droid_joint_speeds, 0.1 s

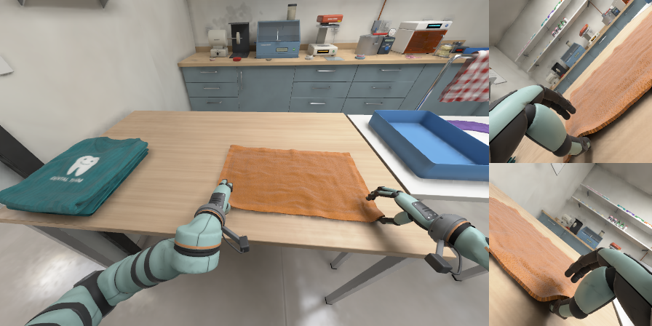R joints 4 90 -3 127 -164 22 -112, 525 -305 29, 43 30 -85, 85 18 49, 40, tips 13 13 105, 18 65 105, 3 66 105. L joints 47 31 -39 135 26 -117 94, 525 94 29, 50 0 -87, -87 0 -50, 40, tips 13 -13 104, 17 -66 105, 3 -66 105. Torso joints 117. Base. Head 6 24. Camera 248 8 423, 74 9 -67, 9 -100 -3

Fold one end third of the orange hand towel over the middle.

[-0.45, 0.07, 0.43, 0.12, 0.13, 0.00, -0.03, 0.51, 0.000, 0.000, 0.000, 0.000, 0.000, 0.000, 0.000, 0.000, 0.000, -0.07, -0.08, -0.01, 0.15, 0.00, -0.19, 0.02, 0.50, 0.000, 0.000, 0.000, 0.000, 0.000, 0.000, 0.000, 0.000, 0.000, -0.003, 0.000, 0.000, 0.00, 0.00, 0.00]
